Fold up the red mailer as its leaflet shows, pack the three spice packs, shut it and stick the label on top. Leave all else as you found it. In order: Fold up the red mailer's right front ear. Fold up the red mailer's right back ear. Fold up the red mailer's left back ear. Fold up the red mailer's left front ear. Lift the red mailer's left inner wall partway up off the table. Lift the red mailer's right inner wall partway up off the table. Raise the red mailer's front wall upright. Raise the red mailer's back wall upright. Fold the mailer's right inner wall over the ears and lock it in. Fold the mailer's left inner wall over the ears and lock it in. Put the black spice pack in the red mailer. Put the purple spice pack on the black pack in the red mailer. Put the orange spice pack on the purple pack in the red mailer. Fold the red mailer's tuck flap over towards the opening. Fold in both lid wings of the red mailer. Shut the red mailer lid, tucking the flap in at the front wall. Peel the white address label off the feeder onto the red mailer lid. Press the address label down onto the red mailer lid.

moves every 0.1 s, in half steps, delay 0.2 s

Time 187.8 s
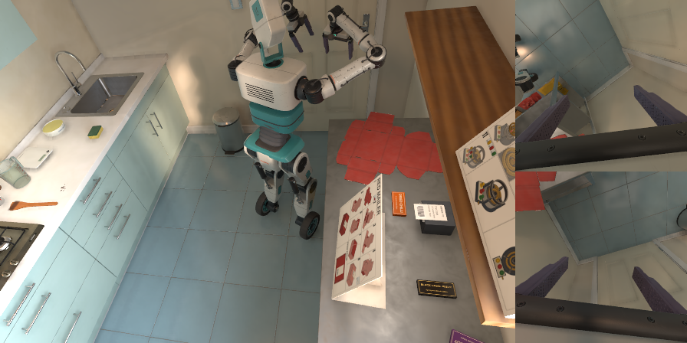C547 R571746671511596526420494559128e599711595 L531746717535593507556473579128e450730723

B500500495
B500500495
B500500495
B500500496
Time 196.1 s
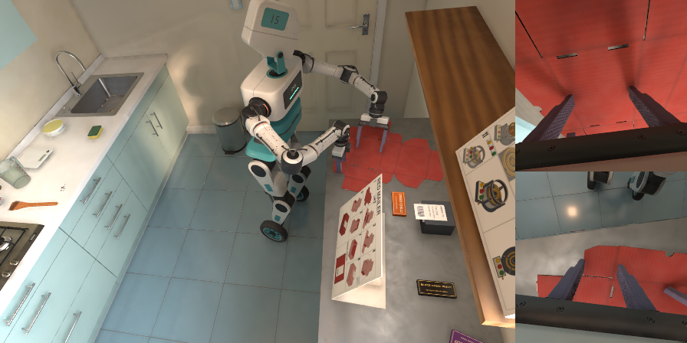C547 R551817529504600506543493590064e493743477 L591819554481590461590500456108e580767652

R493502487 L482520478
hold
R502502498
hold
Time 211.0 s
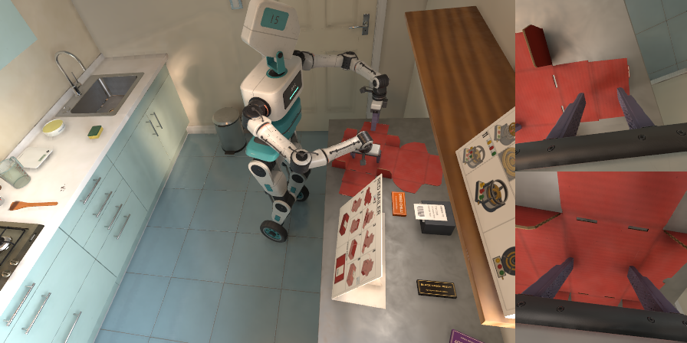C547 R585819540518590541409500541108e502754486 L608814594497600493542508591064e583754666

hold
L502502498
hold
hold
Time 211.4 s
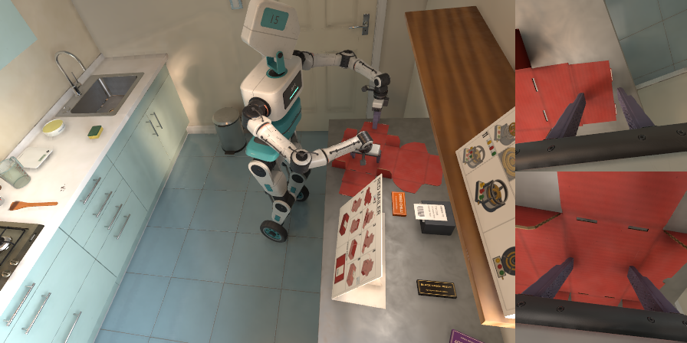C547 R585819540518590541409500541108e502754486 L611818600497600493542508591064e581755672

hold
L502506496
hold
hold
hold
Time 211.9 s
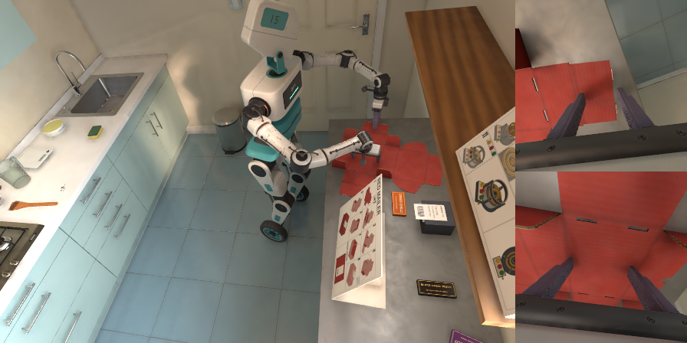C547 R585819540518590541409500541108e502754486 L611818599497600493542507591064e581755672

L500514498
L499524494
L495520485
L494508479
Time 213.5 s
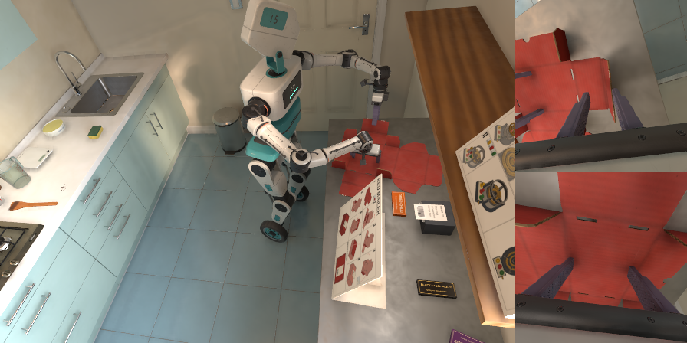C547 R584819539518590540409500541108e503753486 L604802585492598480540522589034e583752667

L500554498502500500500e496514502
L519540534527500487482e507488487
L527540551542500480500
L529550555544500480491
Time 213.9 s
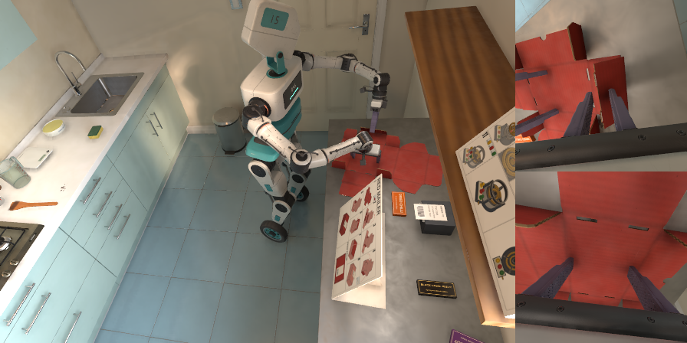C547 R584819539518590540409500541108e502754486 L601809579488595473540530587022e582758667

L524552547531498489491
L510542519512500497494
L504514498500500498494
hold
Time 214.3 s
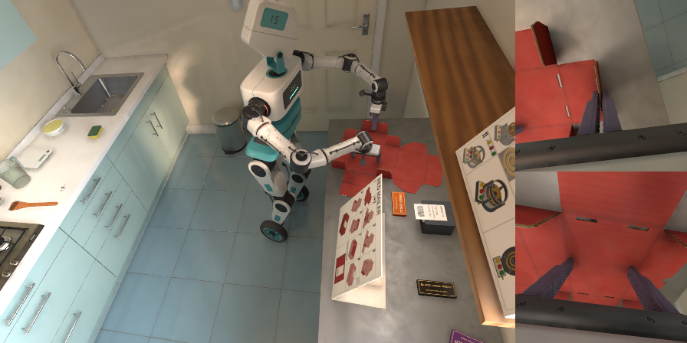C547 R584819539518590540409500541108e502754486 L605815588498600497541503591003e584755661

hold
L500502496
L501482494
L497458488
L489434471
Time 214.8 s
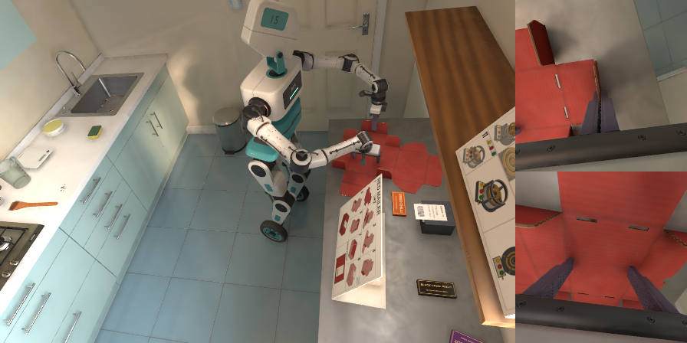C547 R584819539518590540409500541108e502754486 L605815588499600497541503591002e584755661

L481426450
L469434427
L462454412e508466435
L459486406e504468436
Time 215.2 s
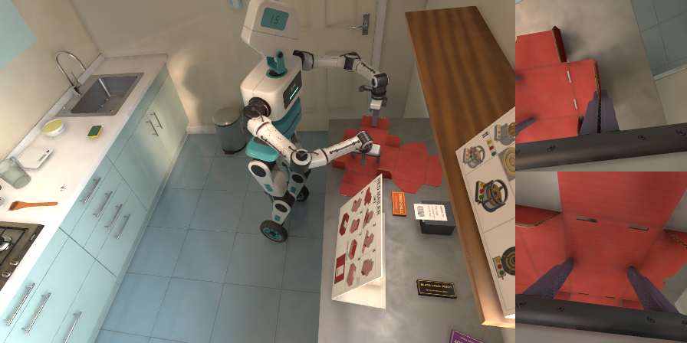C547 R584819539518590540409500541108e502754486 L603802584499600499541501591002e586750655

L462510412494500501540
L479520446496500502540
L496516482496500500540
L504510500498500500540
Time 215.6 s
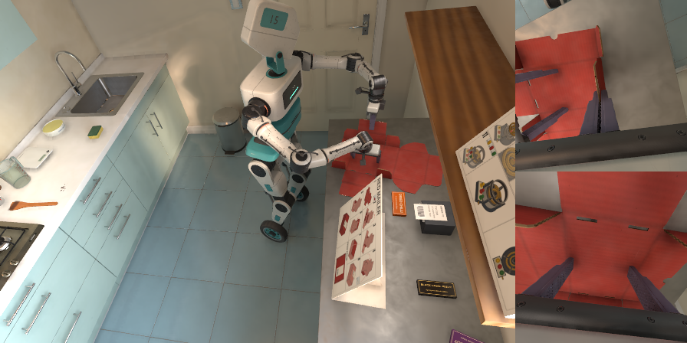C547 R584819539518590540409500541108e502754486 L595795566499600498541502591002e587744639

L502502498498500502525
hold
hold
L502502500500500500500
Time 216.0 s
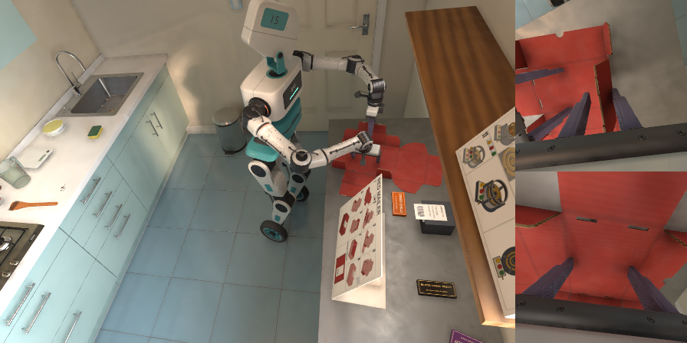C547 R584819539518590540409500541108e502754486 L594797564499600497541503591046e586745638

R500524502 L504490502
R500502502 L509436513e507452511
R496478496498504502460 L512390517498506500535e510408517
R480468460497518508460 L495430487490538501500e505436507
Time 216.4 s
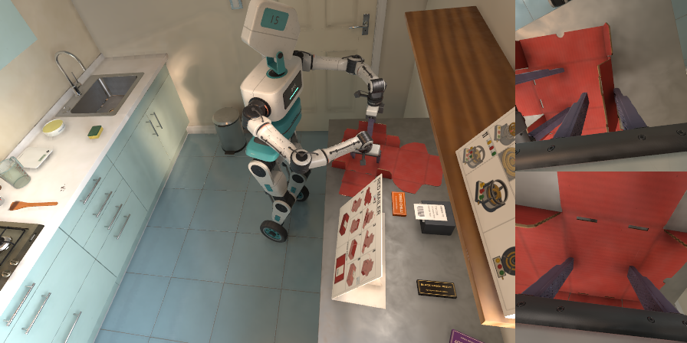C547 R584819539518590540409500541108e502754486 L594796564499600497541503591051e586745639

R460472420496536518460 L473500447482570500540
R455486403496554524500 L467542426476584498540
R457492405493566527467 L469554427472586495540
R460494416491572529500 L469562431467584493528
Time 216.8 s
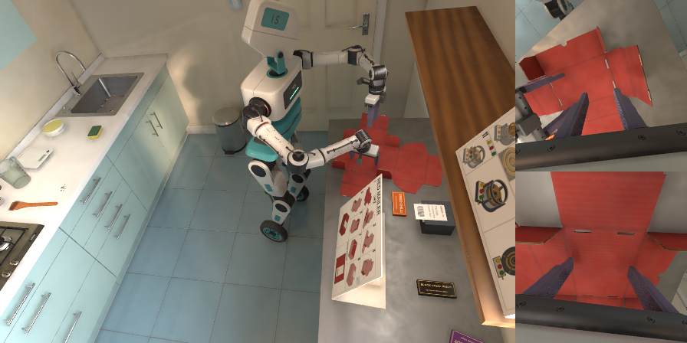C547 R580814530517592536416495554098e498750481 L593783560497599490565510576059e587734640

R465496424491576529500e481470484 L467570430463582488500
R465502426491578529500 L467576428459580486500e491558505
R465504424491578527500 L469580431459578488500
R463512424492580523500 L470588437461568486500
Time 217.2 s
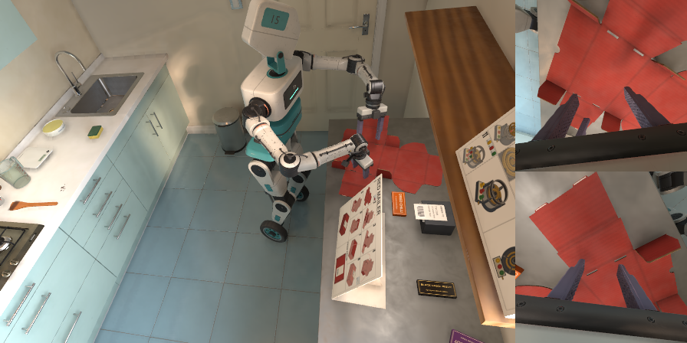C547 R571812511513597521459486590065e490744475 L586796544490595471597516517091e586746638

R465522428492578519500 L475592447463554486500
R472524441493564513500 L485568470477532492500
R480520458495546508500 L497540492
R490510479498524504500 L500526498
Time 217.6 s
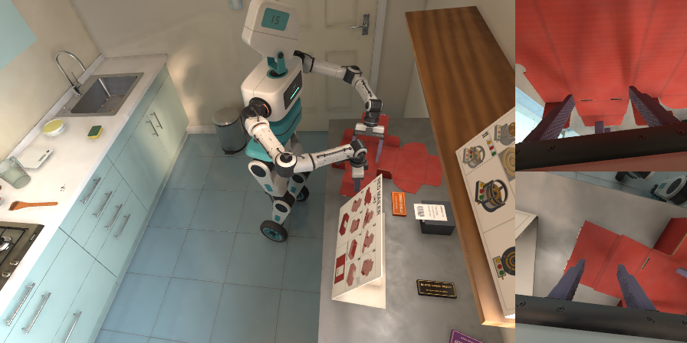C547 R563815494505599510520490597065e487742473 L579815530478585452593503463108e582760637

R497504494 L500530502
R502502498500500500500 L500532502
hold
hold
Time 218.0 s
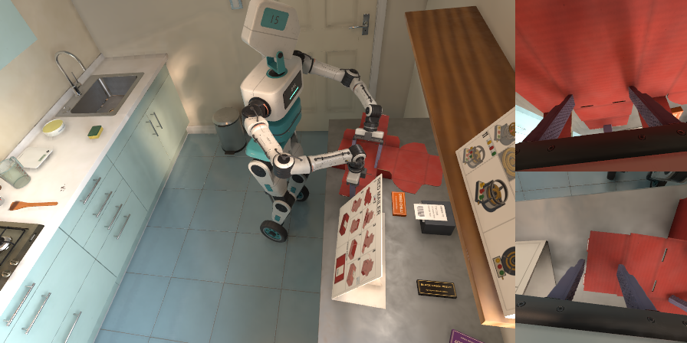C547 R561817489503600506541493591065e485743472 L579819529477583449591500458108e581763637

hold
R500506496
R499510492 L500534502
R499518492
R502522498
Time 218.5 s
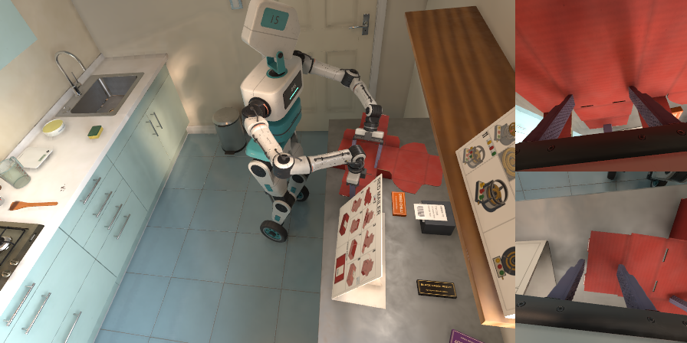C547 R560818488503600506541493591065e485743472 L579819529477583449591500458108e581763637

R509518511
R512506519
R510498517
R507488509
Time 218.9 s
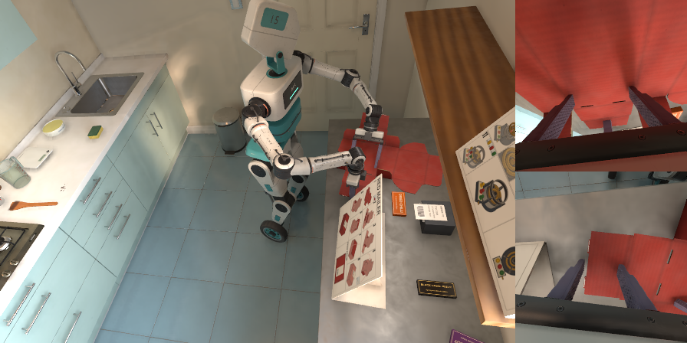C547 R561820489503600506541493591065e485744473 L579819529477583449591500458108e581763637

R507476511
R509470513
R512466519e506480501
R515462528504500498490
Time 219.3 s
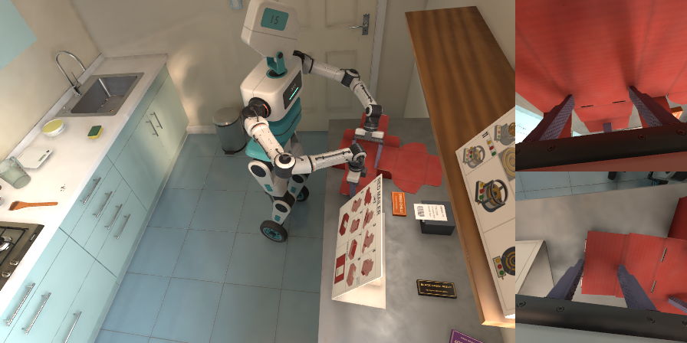C547 R561817490503600505541494591066e486743473 L579819529477583449591500458108e581763637

R520458538513500495500
R527458551523498490478
R532466563531498487500
R537484572536498483466
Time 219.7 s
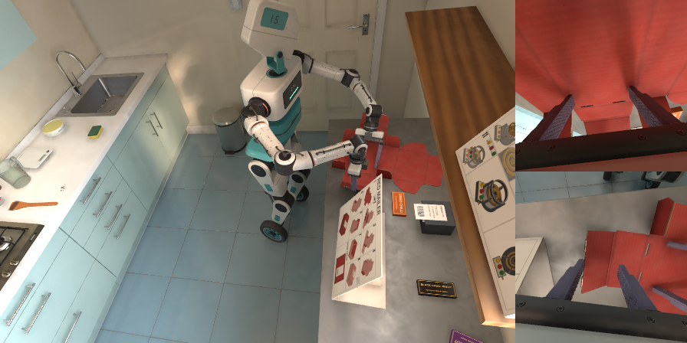C547 R563807494504600509542490590067e487739473 L579819529477583449591500458108e581763637

R535522570536498483500
R525544549527500487500
R504552500500502502500
R486542462473500513482e518486506
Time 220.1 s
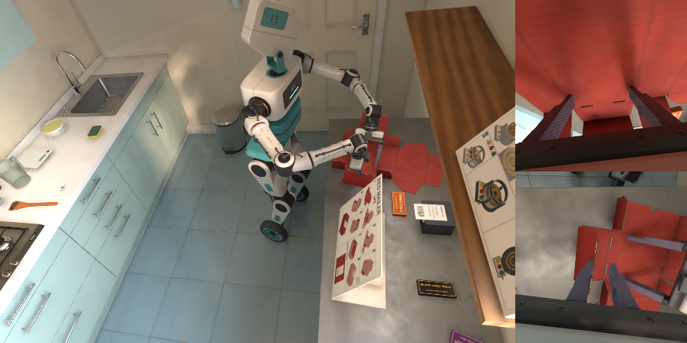C547 R570804509515594531538466586032e487742473 L579819529476583449591500458108e581763637

R479540446458500518500
R476548441456500520491
R480548454472500515491
R492544481491500507495
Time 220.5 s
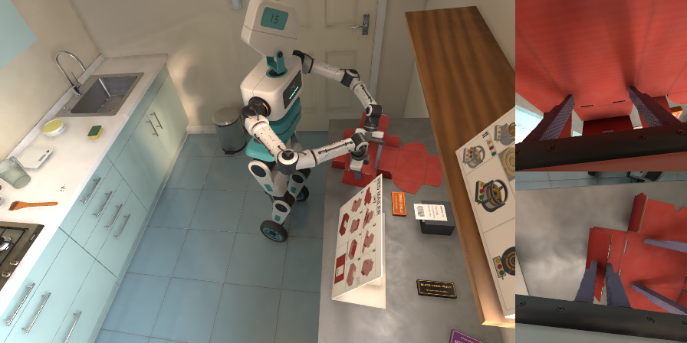C547 R568809503507599512541486590014e490741475 L579819529476582448591500458108e581763636

R502516496500500500494
hold
hold
R502500502
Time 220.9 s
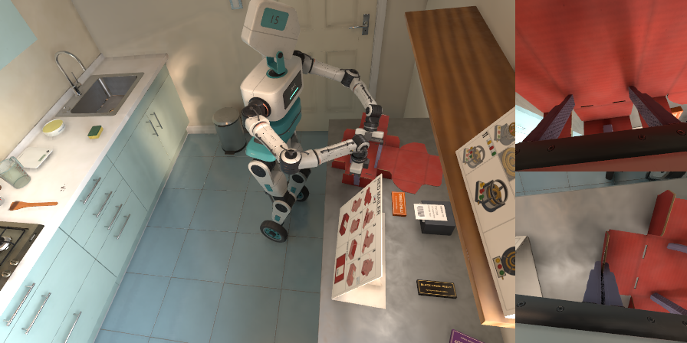C547 R565815498502600503541497591002e492742476 L579819529477583449591500458108e581763637

R504480504
R507456511
R515434528
R524426547
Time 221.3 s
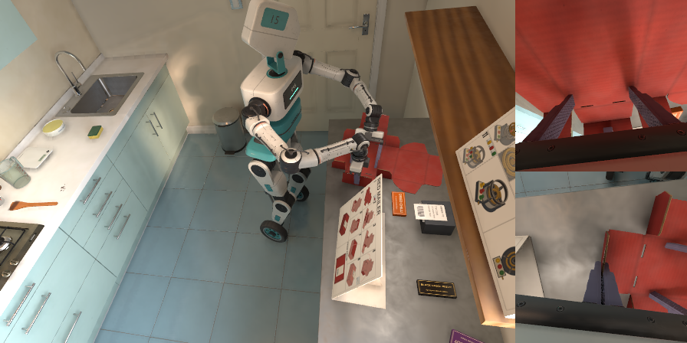C547 R565812499501600503541497591002e492741476 L579819529477583449591500458108e581763637

R535434570e540466524
R542454584504500498500
R545484591
R542508584504500498540
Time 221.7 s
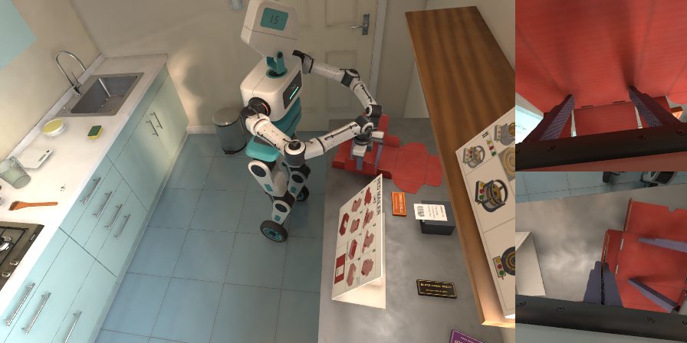C547 R570797509501600501541499591002e499734479 L579819529477583449591500458108e581763637

R527516551504500498540
R511512515504500498540
R502508498502500498540
R502506498502500498540
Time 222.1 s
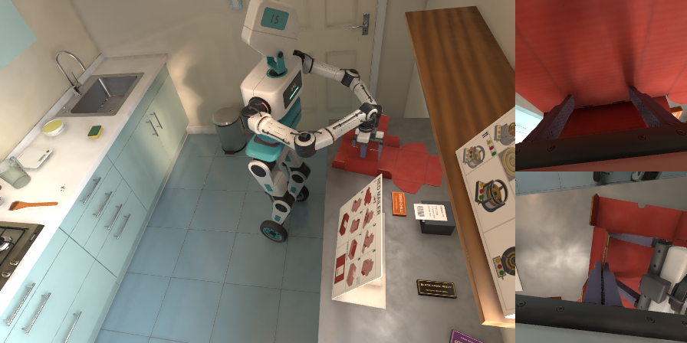C547 R576796524501600502541497591002e509733488 L579819529476583449591500458108e581763637

R504502498502500500529
hold
hold
hold
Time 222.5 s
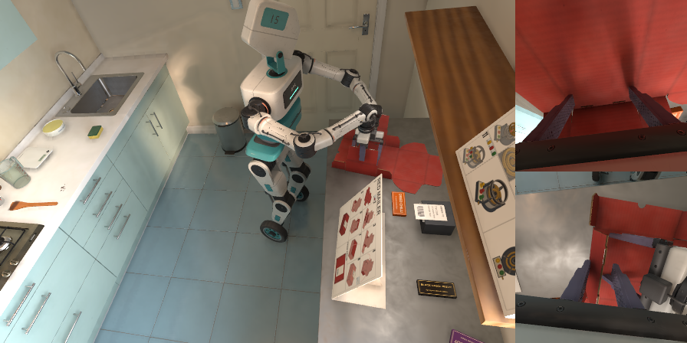C547 R576796523501600503541497591043e509734488 L579819529477583449591500458108e581763637

hold
R502492496
R496436483
R486386475500494500531e483440488
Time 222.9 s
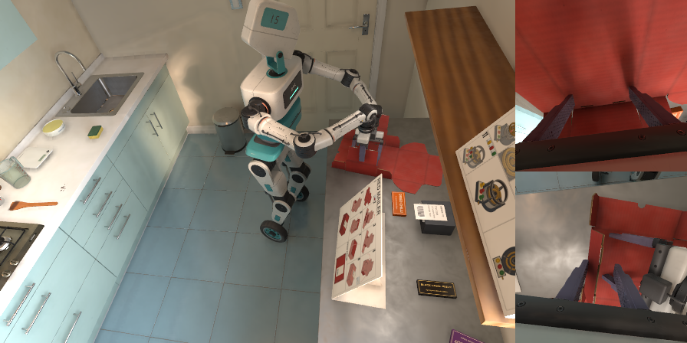C547 R576796523501600503541497591050e509734488 L579819529477583449591500458108e581763637

R473416491496462498500
R461472512492428497540
R454502520488412497540
R454508520488410497540
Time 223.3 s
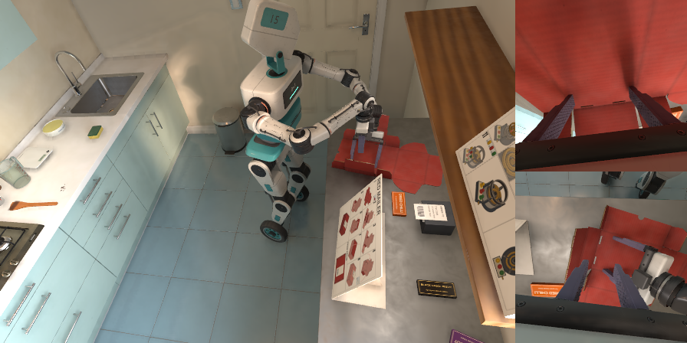C547 R571779522503600502522498598052e506725485 L579819529477583449591500458108e581763637

R454520516490412497538e474504479
R455536510488412499500e470508477
R455552506486412501500
R458568502486414503500
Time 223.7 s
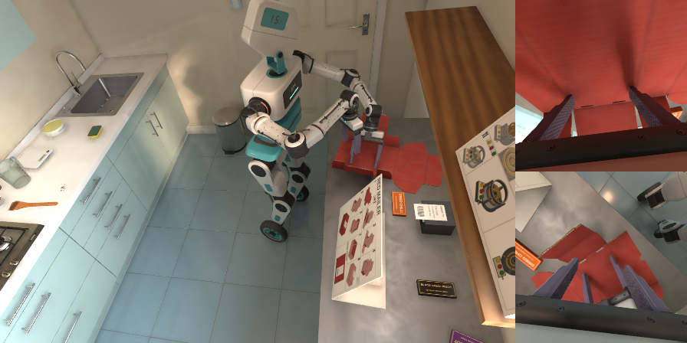C547 R561781526508600495455508589091e500726481 L579819529477583449591500458108e581763637

R472588499490432503500
R486604499494454501500
R498600500498474502500
R504584498500488502500e500534502
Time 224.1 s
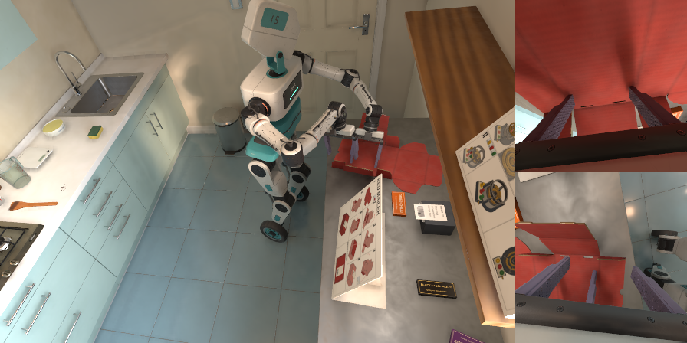C547 R553798527511599491414514549122e495732477 L579819529477583449591500458108e581763637

R504548498
R502516498
hold
hold
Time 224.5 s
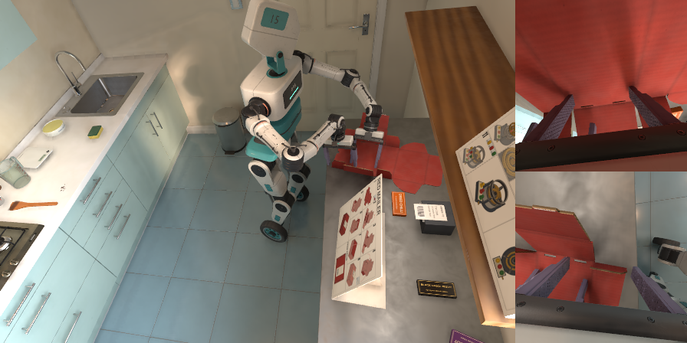C547 R552812527511599491410514541122e495740477 L579819529477583449591500458108e581763637

R517504490500500500500
R530504485
R525494488
R521478488
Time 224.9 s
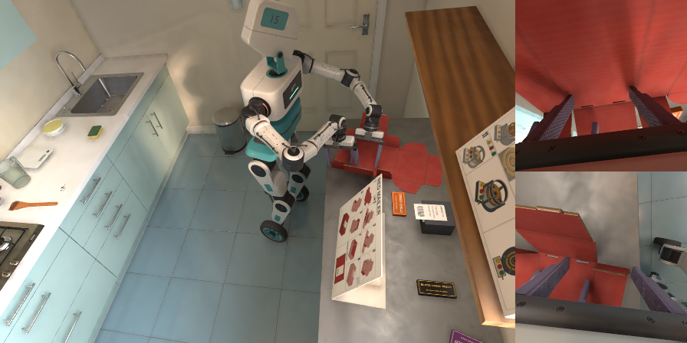C547 R555812526511599491410514541122e495740477 L579819529477583449591500458108e581763637

R527468487
R534466485
R542466482
R550470479
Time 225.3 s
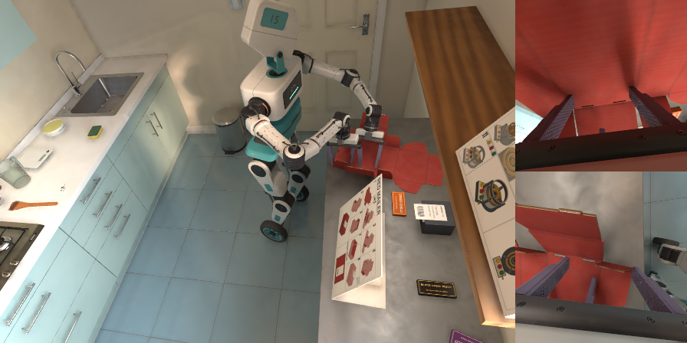C547 R558807525510599492409512541124e497738478 L579819529477583449591500459108e581763637

R561478476
R567486472
R565498474
R559510476
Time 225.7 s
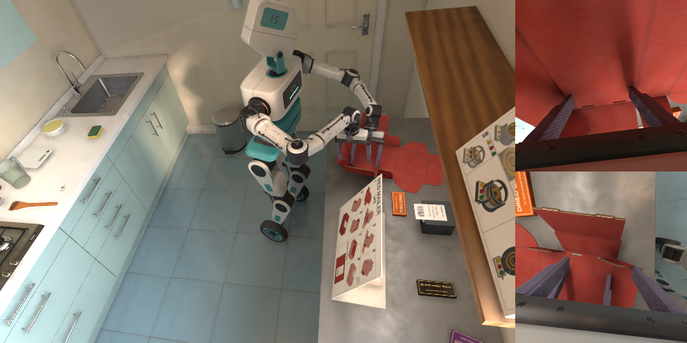C547 R567800521509599492409511541123e501735481 L579819529477583449591500459108e581763637

R546518480
R532522485e507504507 L496528504
R517520492e500498500 L498500502
Re494502495 L502460502504500498520
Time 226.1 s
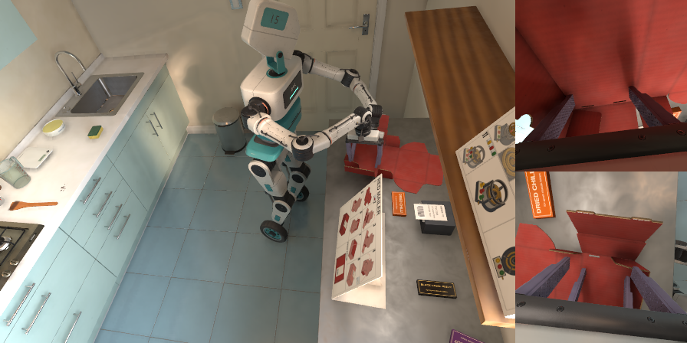C547 R578800517509599492409512541122e506735485 L579819529477583449591500459108e581763637

L511408507504502502500
L515386515505502507500
L484424525503502506500
L451478527e507492531
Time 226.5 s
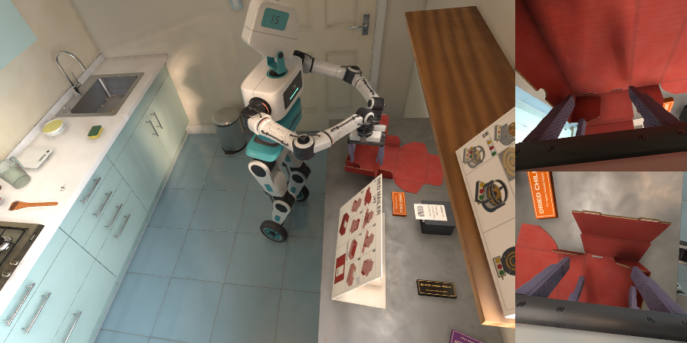C547 R579800517509599492409512541122e507734486 L581805530476584451591502458108e583758636

L458536520e499514526
L483574508
L496586502
L500578500500500500489
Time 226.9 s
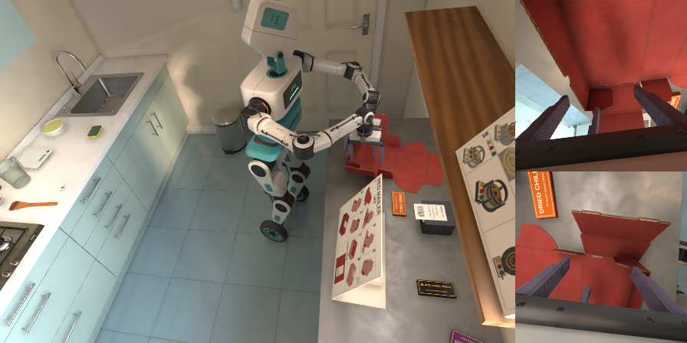C547 R579800517510599492409512541122e507734486 L573804535474584452591504458128e584755641

L502564500
R502512498 L502550498500500500477
R502492498 L504532496
R511474495 L508532497
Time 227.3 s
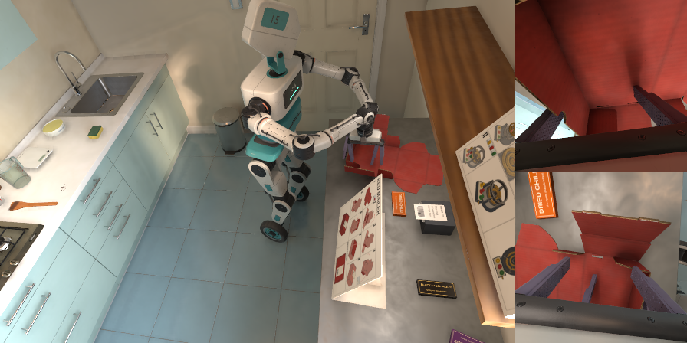C547 R579800517509599492409512541122e507734486 L573818535474583451591503458127e581763642

R532480485502506502500 L500530502
R546498478505510511500 L498528502
R555512475507510513500 L500528502
R557514473509510513500 L502528500
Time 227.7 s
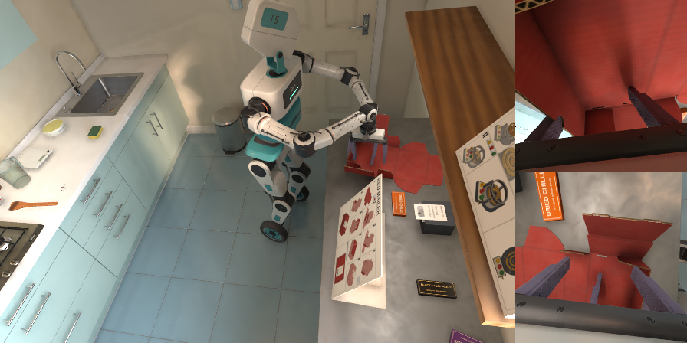C547 R583796515508599492410510543122e509732488 L575819534477583449591499458105e581764642

R546518478507512513500
R535530487503512508500
R531538491501512506500
R523546492502512504500
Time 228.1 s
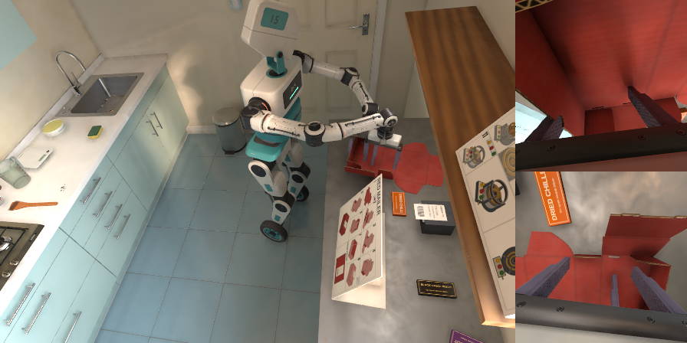C547 R593800510497600498414498551122e520733503 L576819533477583449591500458105e581764642

R510564497
R498564500
R481540506
R475512510
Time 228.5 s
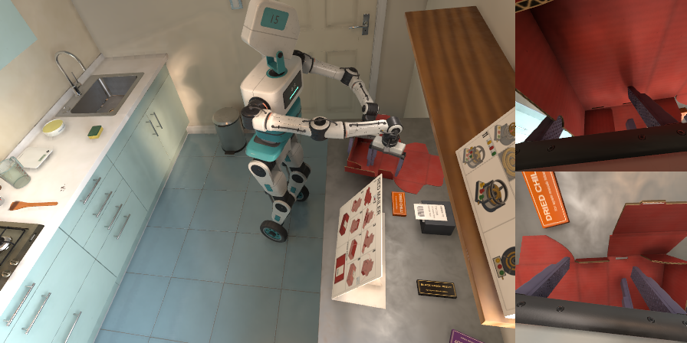C547 R596811510494600499418495557122e526738515 L576819533477583449591500458105e581764641

R479490508
R477480512504500504492e490484475
R472474515503500506500
R466472517503500506472
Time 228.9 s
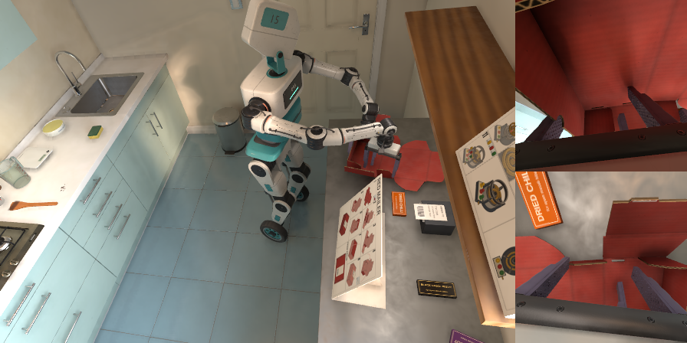C547 R593811511497600498417499556124e521740505 L576819533477583449591500458104e581764642

R462472520
R455484526505500511471
R457488524507500513500
R462498522507500513478
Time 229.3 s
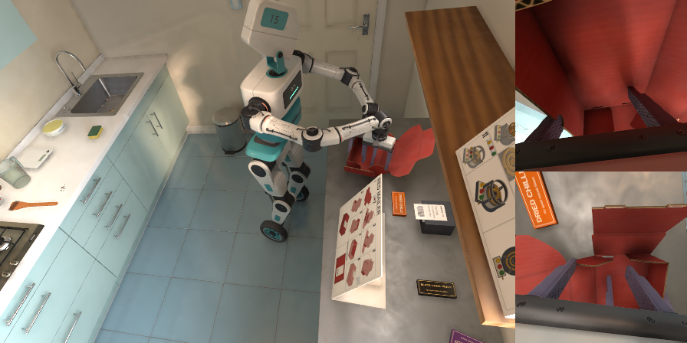C547 R587803514497600497417500556087e517736498 L576819533477583449591500458104e581764641

R468504515505500509500
R471512507504494504500
R470516499500482496500
R472520495497478492500
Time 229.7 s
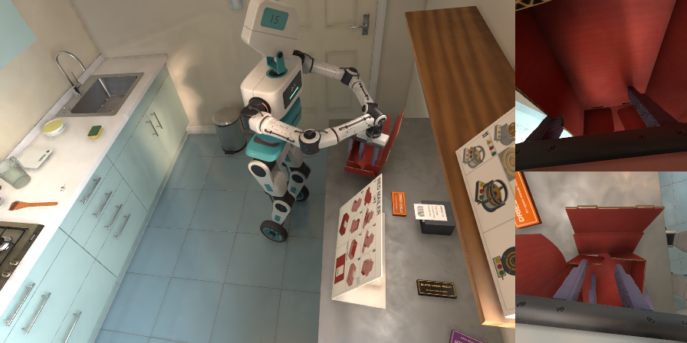C547 R579801518493600499417494556054e514736494 L576819533477583449591500458104e581764642

R480528496497488492500
R490528499499496494500e485502485
R492530499e493502493
Re500510500 L500520502
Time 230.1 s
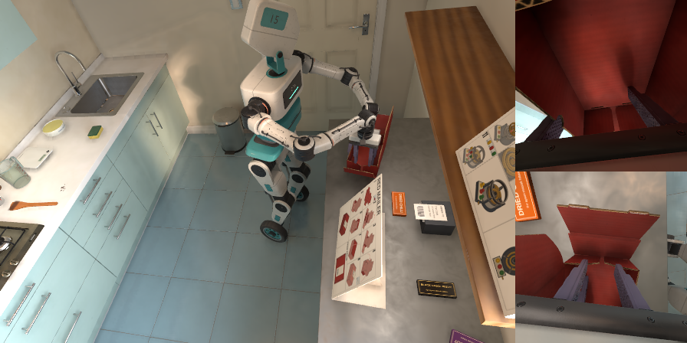C547 R575803518501600496412503547053e508737487 L576819533477583449591500458104e581764641

L500504502
L498472502
L496422504e515460493
L503398514506484501460e521444510
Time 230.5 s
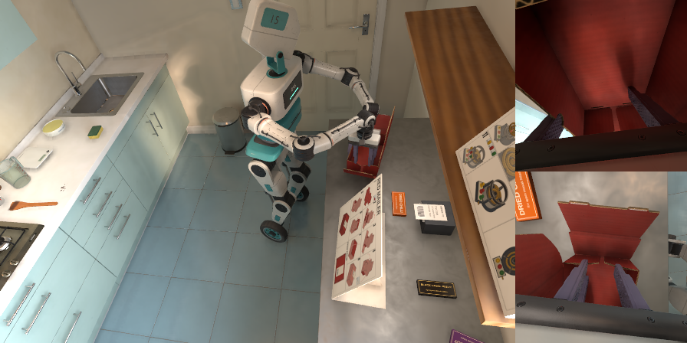C547 R575803518502600497411503546053e507736486 L576818534476584451591502458105e581764641

L518422544515452493460e520446538
L532450567519428490460e517452552
L535462576517418490500e512458545
L533472576511414491460e507470535
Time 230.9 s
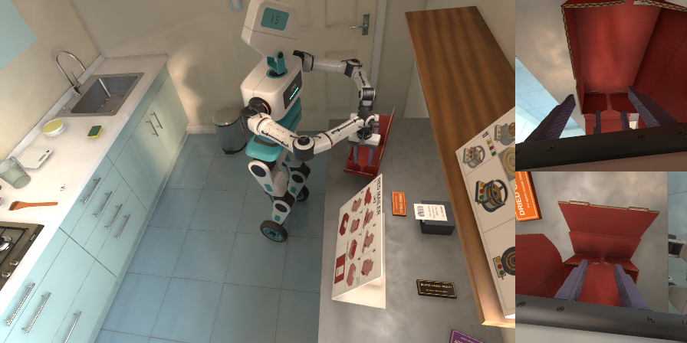C547 R575803518502600497411503546053e507736486 L578800541490588453598501481103e585754645

L529488571499412492460
L523504569489412491465
L521510568485412492500
L520510564483416492500
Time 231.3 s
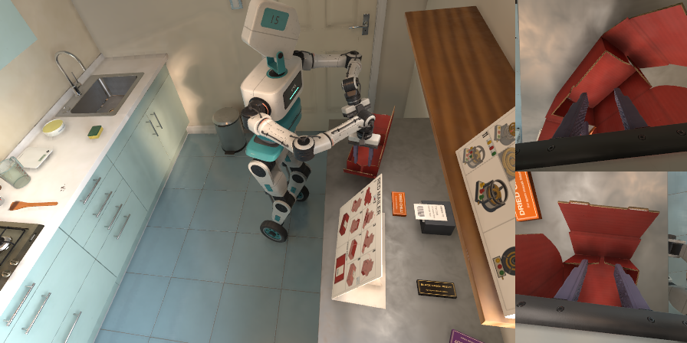C547 R575803518502600497411503546053e507736486 L584795557526588461589494546042e586748654

L516510558485428492500
L510508543488446495500
L506506521494472497500
hold
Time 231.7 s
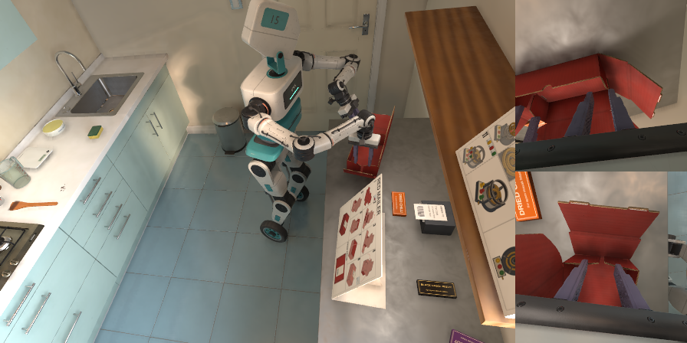C547 R575803518502600496411503546053e507736486 L588796571551581473548499588030e585753657

hold
L525532486502500502503e500500504
L549562477
L555572475
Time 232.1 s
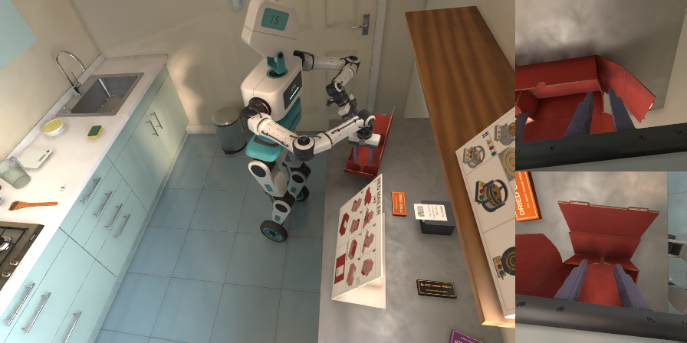C547 R575803518502600496411503546053e507736486 L588798573554581475541500591030e585755656

L549570477500502500486
L532552481
L517532486500502500467
L507516489
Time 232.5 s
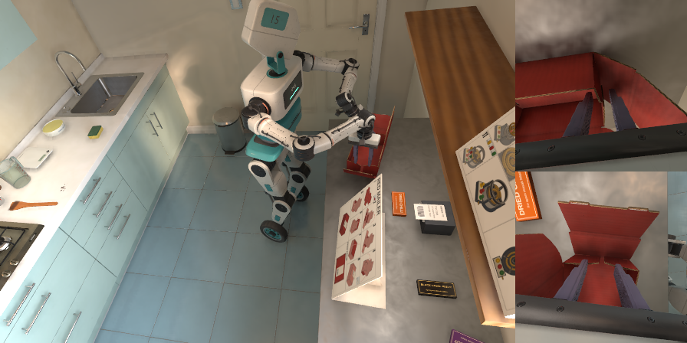C547 R575803518502600496411503546053e507736486 L599812568553581476541500591033e583759656

L501508492
hold
L500502496
hold
